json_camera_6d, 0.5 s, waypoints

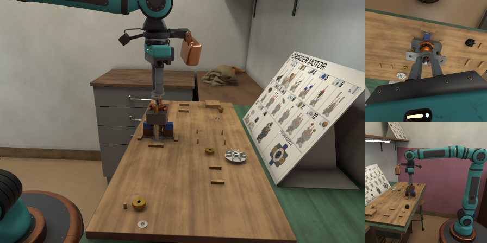R -71 -96 720, -2 92 38, -34 -36 87, 22. Camera 357, 2 -93 -38
{"arm": {"position": [-0.071, -0.096, 0.720], "rotation": [-0.940, 0.115, -0.320, -0.340, -0.365, 0.867], "gripper": 0.022}}

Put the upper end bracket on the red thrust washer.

{"arm": {"position": [-0.071, -0.087, 0.724], "rotation": [-0.940, 0.116, -0.320, -0.340, -0.365, 0.867], "gripper": 0.012}}
